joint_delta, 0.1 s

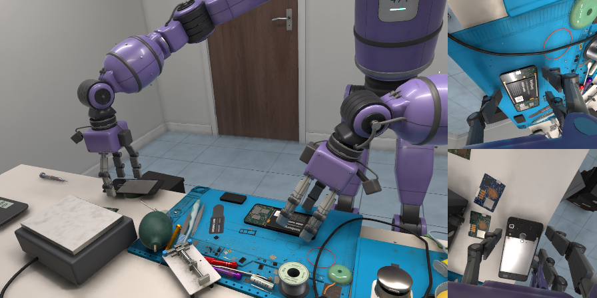R joints 44 70 -38 46 86 -68 -122, 493 -643 31, -1 0 -100, -98 -20 0, 86. L joints 55 22 -53 90 47 -68 -32, 491 -140 28, 10 -43 -90, 99 -4 12, 90. Torso joints 494. Camera 1068 -2 464, -80 -43 -42, -43 90 -10

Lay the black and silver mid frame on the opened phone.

R499501501501501500500481
